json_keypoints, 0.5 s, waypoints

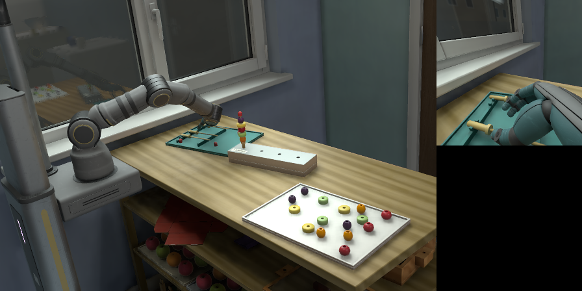R 608 145 60, -21 76 -62, 97 26 0, 29, tips 13 18 104, 20 61 105, 5 60 105. Base. Camera -473 -1511 746, 53 76 -37, 79 -60 -12
{"arm": {"points": [632.3, 53.3, 134.0, 583.7, 138.2, 60.2, 631.4, 151.1, 60.2], "thumb": [12.7, 18.2, 104.3], "index": [19.8, 60.5, 105.5], "middle": [5.2, 59.9, 105.4]}, "base": [0.0, 0.0, 0.000]}

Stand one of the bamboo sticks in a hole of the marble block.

{"arm": {"points": [626.8, 71.6, 119.5, 578.1, 156.3, 45.7, 626.0, 169.3, 45.6], "thumb": [12.8, 17.7, 104.7], "index": [19.8, 60.4, 104.7], "middle": [5.2, 59.8, 105.4]}, "base": [0.0, -0.1, 0.000]}
